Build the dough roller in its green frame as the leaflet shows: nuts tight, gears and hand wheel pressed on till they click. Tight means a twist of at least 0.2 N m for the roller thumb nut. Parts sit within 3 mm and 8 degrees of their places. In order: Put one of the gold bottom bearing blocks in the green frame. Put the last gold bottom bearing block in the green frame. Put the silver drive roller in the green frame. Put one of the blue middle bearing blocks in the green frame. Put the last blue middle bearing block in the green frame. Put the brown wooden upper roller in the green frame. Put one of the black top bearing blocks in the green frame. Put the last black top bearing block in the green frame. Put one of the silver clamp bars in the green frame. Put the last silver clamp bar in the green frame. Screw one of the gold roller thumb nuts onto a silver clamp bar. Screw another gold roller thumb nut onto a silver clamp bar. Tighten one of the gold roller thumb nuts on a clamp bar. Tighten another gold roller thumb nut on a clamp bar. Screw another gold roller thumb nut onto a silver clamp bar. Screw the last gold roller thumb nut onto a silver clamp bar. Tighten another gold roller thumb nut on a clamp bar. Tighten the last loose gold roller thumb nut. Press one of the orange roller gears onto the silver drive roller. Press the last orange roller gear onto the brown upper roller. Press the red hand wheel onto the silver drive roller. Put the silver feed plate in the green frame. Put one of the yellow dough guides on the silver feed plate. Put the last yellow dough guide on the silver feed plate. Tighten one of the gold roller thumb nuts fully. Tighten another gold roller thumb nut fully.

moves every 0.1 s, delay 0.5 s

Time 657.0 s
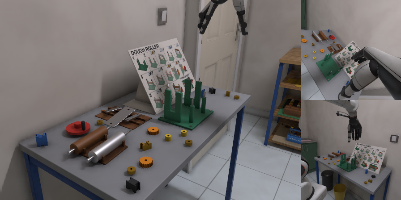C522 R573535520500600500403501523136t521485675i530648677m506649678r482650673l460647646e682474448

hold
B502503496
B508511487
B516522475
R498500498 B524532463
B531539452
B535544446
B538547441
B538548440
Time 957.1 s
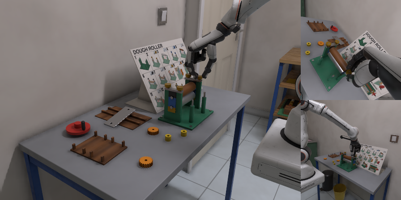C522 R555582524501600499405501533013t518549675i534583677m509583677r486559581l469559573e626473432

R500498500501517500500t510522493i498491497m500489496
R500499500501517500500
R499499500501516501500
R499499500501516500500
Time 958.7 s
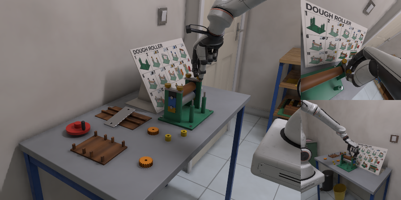C522 R555582523499600500505500600013t521549675i534584677m508584677r485561580l469560572e627473430

R500501501499546499500
R501503500499538499500t506513496i498496498m500491496
R501505499498527499500t501502499i500501500m500495498
R501505499498515500500t500497501i501503501m500499500
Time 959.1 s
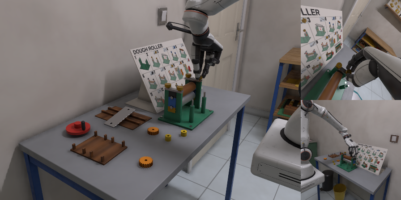C522 R554582524499600501570500572013t521549676i534583677m508584677r485561580l469560572e610475443

R501505499499506500500t500496501i501503501m499500500
Rt500494502i501503501m500501500
Rt500493502i500504501m500502500
Rt500492502i500504501m500503500
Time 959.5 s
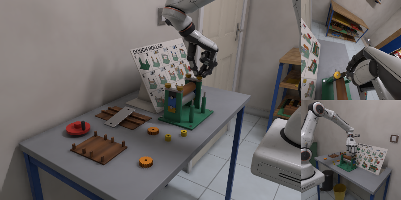C522 R554580524500600501598500518003t524557674i532578675m509584677r485561580l469560572e598481454

Rt500490502i500504500m500504500
Rt499488503i500502500
Rt499487503m500501500
Rt499486503r501500500l499500500
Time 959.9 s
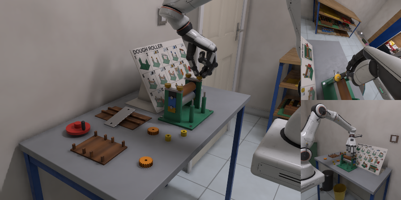C522 R554581524500600500600500509005t525557673i533581676m508585677r485561580l469560572e597481455

R500504499499499499500t499485504
R499504499500491499500t500484504
R499505499500481500500t499484504
R501501499500471500500t500499501i500501500m500501500r499499501l501499501
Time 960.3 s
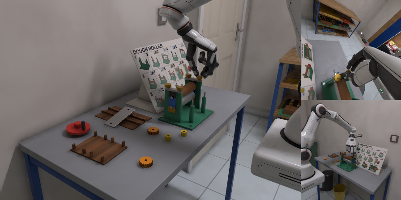C522 R554581524500600500600500509010t524555672i533585676m508589678r485561580l469560572e597481455

R501499499500463500500t500507499
R501499499501458500500t500508499
R501499499501457501500t500506499
R501499498501458501500t500503499
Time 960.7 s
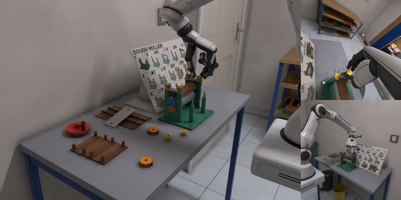C522 R554582524500600500597500523026t524540676i533585677m508589677r486561580l468560572e599480453

R502500498501459501500t497497501i501503502m500499501r500498511l502497510
R502499499501464501500t497496501i501500501m500496500r500498513l502497512
R502499499501471501500i500498501m500495500
R501499499501483501500i500495500m500495500r500500504
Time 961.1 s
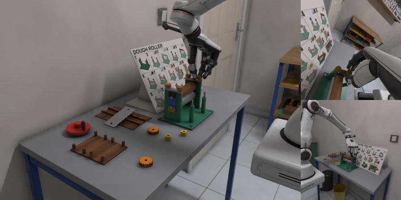C522 R554583524501600499568500574021t524546676i533586676m508590677r486560581l468559573e611475442

Ri500499500m501500500
R500499500501501501500t500507499i499497499m500498499r500500499l500500499
R500499499501503501500t501517496i498493497m500494497r500500496l501500496
R500499499500510500500t503526492i498488496m499489495
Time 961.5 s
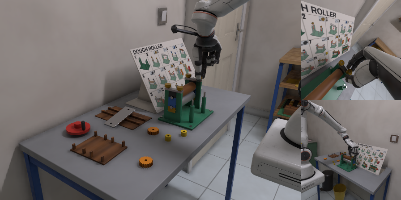C522 R554583524501600499525501597023t522543676i534587678m508587678r486557592l470555583e622473434

R500499500500519500500t503528490i498485495m499486494r500500496l501501496
R500499501500530500500t503528490i498485495m499484493r500500496l501501496
R500499501500538500500r500501496
R500499502499542500500t506528490r500501496l500501497
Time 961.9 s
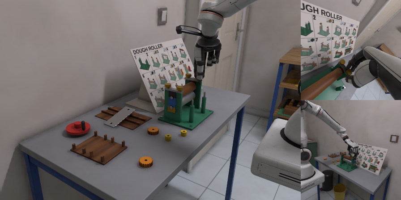C522 R554583524500600500517500598018t521546676i533586678m509585678r486557592l470556583e626473432

R500499501499542500500r500501496l500501497
R501499501499537499500
R501499500499529499500t511527490i497490496r500501496l500501497
R501499500499519500500
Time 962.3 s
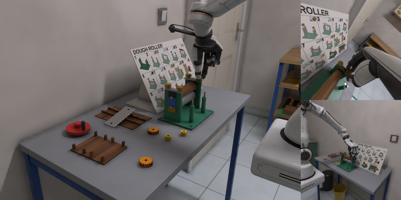C522 R554583524500600501555499583013t518549676i534582677m508584677r486558587l470557578e616474438

Rt512526491r499501497l500501497
Rt511520494i498493498m500488495r499502498l500501498
Rt512523492i498491497m500486494
Rt512526491i497490496m499485493r500502499
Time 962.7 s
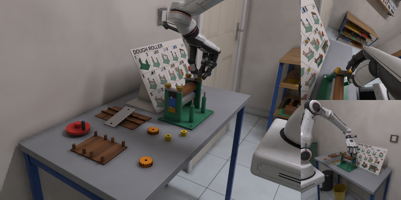C522 R554583524501600501590499543012t516549675i534581677m508584677r486558582l470558575e603478448

Rt511528490i497489496m499484493
hold
R502499499
hold
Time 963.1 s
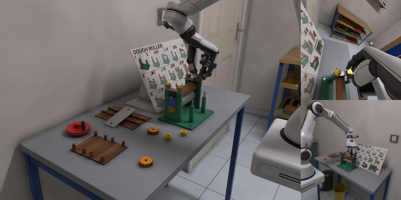C522 R554583524500600500593500537013t518549675i534582677m509585678r486560579l469559572e601479450

hold
R502499499500510500500
R502499500500519500500
R502499500499523500500
R502499499499522500500t511528490
R502499499500514500500
hold
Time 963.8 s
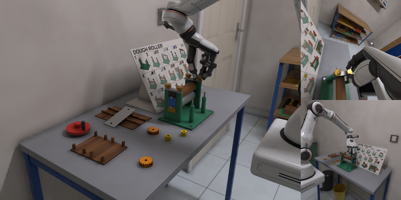C522 R554583524500600500593500536013t519549676i534582677m508584678r486561579l469559572e600479450

hold
Rt508521493i498491497m500488495
R502499499499502500500t503507498i499497499m500496498
Rt500499500i500501500m500501500
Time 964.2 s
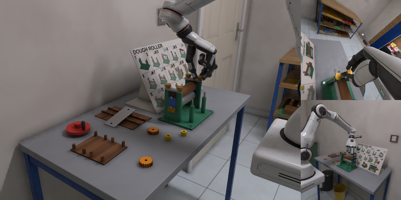C522 R554583524501600500600499507013t519549676i534582677m508584678r486561579l469559572e596482456

R502499499500502500500t500499500i500502500
Rt501499500i500502500m500502500
Rt501499500i500502500m500502500
Rt501496500i500506500m500506500r500499502l500499502
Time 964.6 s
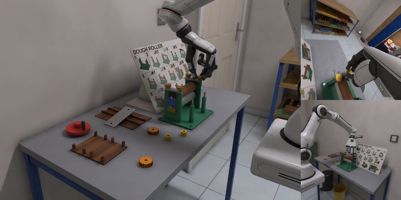C522 R554583524501600500600499504014t519548676i534582677m509585678r486561579l469559572e596482456

Rt502495500i499508500
Rr500497509l500499506
Rt501500500i499501500m500501500r500498506l501497509
R500499499500499501500r500496506
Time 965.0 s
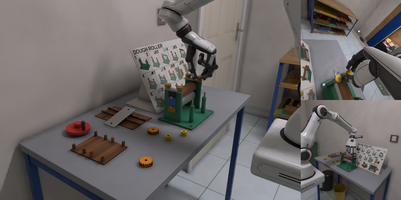C522 R554583524501600500600499503020t519545676i535585677m509587678r486561579l469559572e596482456

R500499499500496501500i500499501m500499500r500498505l501500504
R501499500500487500500l501500503
R501499500500476500500
R501499499501466500500r500501502
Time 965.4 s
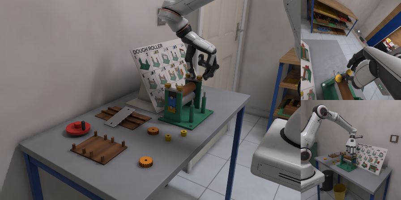C522 R555583524501600500600499503030t521541676i534592677m509592678r486558587l469557578e596482456

R501499499501459500500r500501502
R501498499501456500500
R501498499501456500500
R501498498501456501500
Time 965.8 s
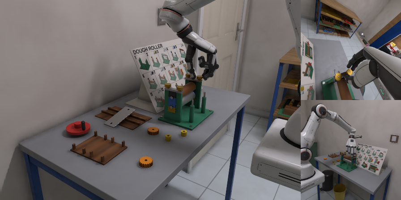C522 R554583524500600499598500522028t521542676i534591678m509591678r486556591l470556584e598480453

R502498498501458501500t500503501i500495500m500496500
R502498499501465501500i500494500m500495500
R502498500501474501500t500504500i500493499m500495500
R501499499501488501500t500506500i500493500m500495500
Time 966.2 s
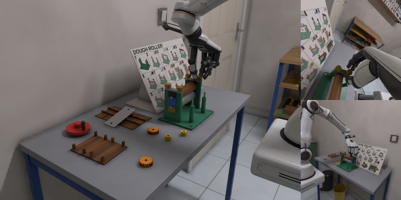C522 R554583524501600499565500576028t521542676i534591678m509591678r486557593l470556584e612475441

Rt500503500i500498500m501500500
R500500500500502500500t501509497i499494498m500497498r500500499l500500499
R500500500500505500500t502520493i498490495m499491495r500501496l500500497
R500500500500514500500t503527490i497486494m499487494r500500496l501501496
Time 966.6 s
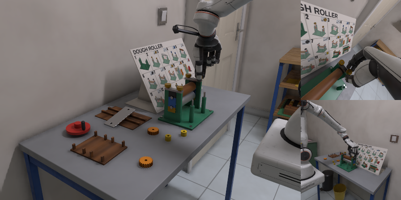C522 R555583524501600500518500598020t521545677i534586679m509586678r486557593l470556584e625473432

R500499500500524500500t504529489i497485494m499486494r500500496l501501496
R500499501500534500500i497485495r500500496l501501496
R500499501500539500500r500500496
R500499502499542500500t507528490r500501496l500501497
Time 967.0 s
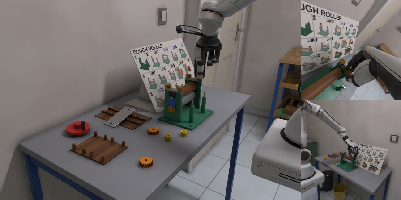C522 R555583523501600500519500598017t521547676i534585678m509585677r486557592l469556583e625473432

R501499501499541500500t509527490r500501496l500501497
R502499500499534499500
R502499499498525499500t513526491i497489496r499501497l500501497
R502499499499513500500t513525491i497490496r499501497l500501497
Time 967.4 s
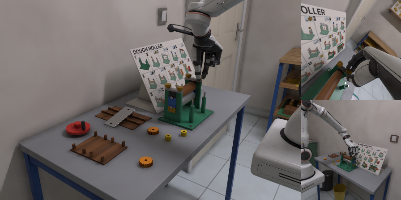C522 R554583524500600501561499580013t517549675i534583677m508584677r486557586l470557578e614474439

Rt513527490i497489496m500485493r499502498
R502499499499501500500t514527490r500502499
R502499499r500502499
hold
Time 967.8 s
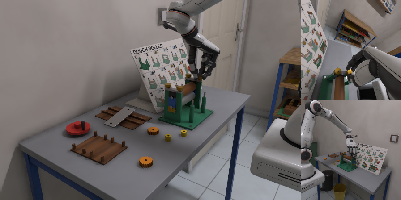C522 R554583524501600501592499540012t515550675i534581677m508585677r486558582l469558574e602478449

R502499499500503500500
R502499499500512500500
R502499499500519501500t513528490i497488495
R503499499499522501500
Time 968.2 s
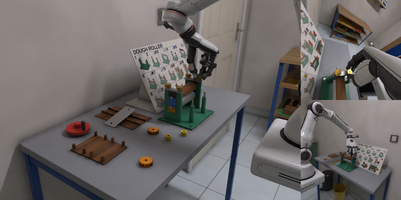C522 R554583524501600500593499537013t516549675i534582677m509585677r486560580l469559572e601479450

R502499499499520500500
R502499499499512500500t514528490
hold
hold
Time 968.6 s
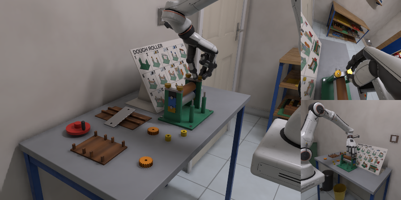C522 R554583524500600501597500523013t517549675i534582677m509585678r486561580l469559572e599480452

R502499499500502500500t512526491i497489496m499486494
R502499499500503500500t505512496i498495498m499494497
Rt499500500i500501500m500501500
Rt500499500
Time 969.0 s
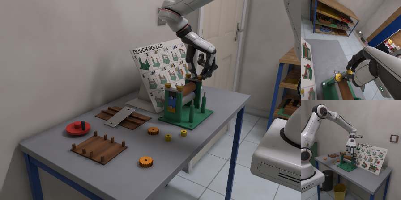C522 R554583524500600500600500505013t519549676i534582677m509585677r486561580l469559572e596482456

Rt501499500i500502500m501501500
Rt501499500i500502500m500502500
Rt501497500i500503500m500504500
Rt502495500i499507500m500505500r500500504l501498505
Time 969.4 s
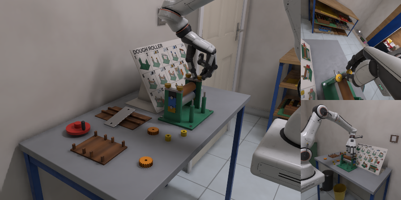C522 R554583524500600500600500503015t518548676i535582677m509586678r486561580l469559572e596482456

Rt503495500i499508500r500498505l500498504
Rt502497500i499505500r500497510l501497508
Rt501501500i500500501m500499500r500499506
Rm500499500r500500505l500500504
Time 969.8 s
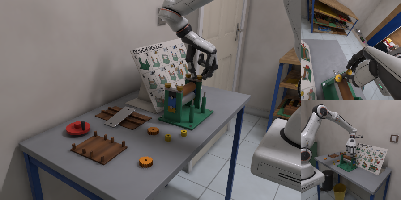C522 R554583524500600500600500503021t518545676i535586678m509588678r486561580l469559572e596482456

R501499500500494500500r500500503l500500503
R501499500500483500500r500500503
R501499499500472500500r500499502l501500502
R501499498501463500500r500499502l501500502
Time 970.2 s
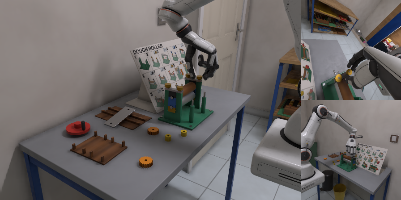C522 R554583524500600500600500503030t521541676i534593678m509592678r486558589l470556580e596482456

R501498499501458500500
R501498499501457500500
R501498499501456500500
R501498498501456501500
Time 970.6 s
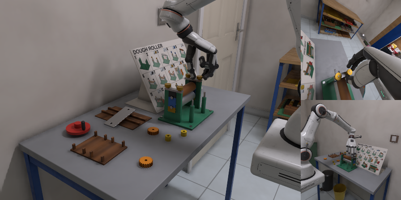C522 R554583524500600499597500526028t521542676i534591678m509591678r486558592l469556583e599480452

R502498498501460501500t500504500i500494499m500496500
R502499499501468501500
R501499500501479501500i500494500m500495500
Rt500503500i500496500m500495500
